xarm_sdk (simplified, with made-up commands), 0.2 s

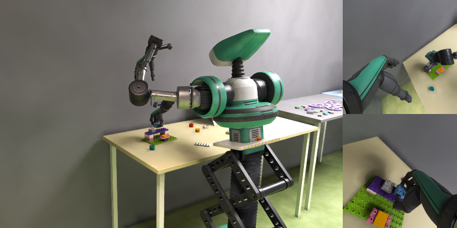R 622 117 824, -1 0 -100, 99 16 -1, 16, tips 17 25 107, 17 67 108, 7 45 63, -10 42 56, -22 42 51. L 489 263 1164, 0 0 -100, -100 0 0, 96, tips 15 12 123, 21 -106 124, 4 -106 125, -13 -107 122, -28 -104 102. Base. Camera -1095 1209 1428, 79 -56 -25, -57 -82 2
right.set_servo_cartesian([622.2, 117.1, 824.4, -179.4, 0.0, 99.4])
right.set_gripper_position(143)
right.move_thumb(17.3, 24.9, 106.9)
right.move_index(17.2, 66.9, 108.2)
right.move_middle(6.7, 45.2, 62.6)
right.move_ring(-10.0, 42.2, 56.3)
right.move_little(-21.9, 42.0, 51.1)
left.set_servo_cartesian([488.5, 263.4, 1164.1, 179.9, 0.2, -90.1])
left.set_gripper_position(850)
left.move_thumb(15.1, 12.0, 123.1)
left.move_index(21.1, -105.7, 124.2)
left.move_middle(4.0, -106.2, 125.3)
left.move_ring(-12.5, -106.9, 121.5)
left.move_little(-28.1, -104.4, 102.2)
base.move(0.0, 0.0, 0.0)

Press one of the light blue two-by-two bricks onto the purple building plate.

right.set_servo_cartesian([622.4, 117.1, 818.4, -179.9, -0.1, 99.4])
right.set_gripper_position(10)
right.move_thumb(18.0, 37.2, 102.3)
right.move_index(19.3, 53.7, 102.2)
right.move_middle(6.7, 44.4, 63.1)
right.move_ring(-10.5, 41.7, 56.9)
right.move_little(-21.5, 42.1, 50.9)
left.set_servo_cartesian([488.5, 262.7, 1164.2, 179.9, 0.2, -90.1])
base.move(0.1, -0.1, 0.0)
